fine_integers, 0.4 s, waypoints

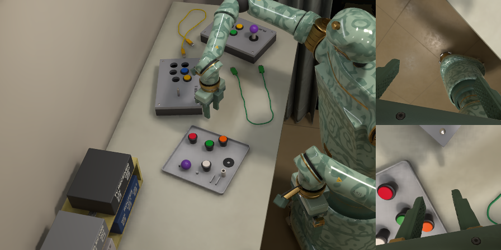R 489 -249 87, 0 0 -100, -81 -58 0, 40. L 409 338 269, 0 0 -100, 0 -100 0, 110. Base. Camera 786 951 1426, -11 -65 -75, -96 26 -8
48945,-24947,8740,-27929,14358,-58,3994,40869,33792,26909,-31409,-15,-12,11000,0,0,0

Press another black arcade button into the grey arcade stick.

48016,-16635,7727,-28229,13732,-51,3994,40871,33828,26886,-31419,-15,-21,11000,2,4,0
